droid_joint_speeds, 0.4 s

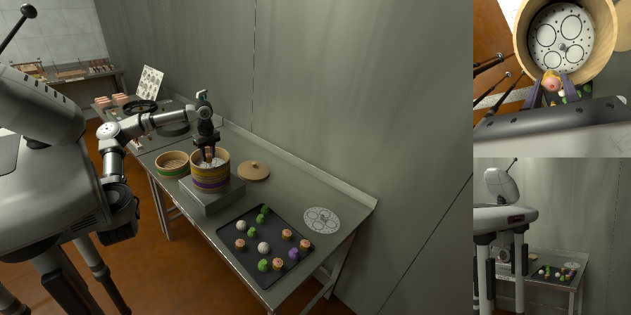R joints -81 108 77 101 69 98 63, 663 219 270, 0 -1 -100, 100 7 0, 36. Torso joints 683. Base. Camera 267 -607 872, 46 69 -56, 83 -56 -1

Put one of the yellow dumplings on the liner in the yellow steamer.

[-0.03, -0.16, 0.19, 0.08, 0.20, -0.16, 0.03, 0.67, 0.000, 0.000, 0.000, 0.000]
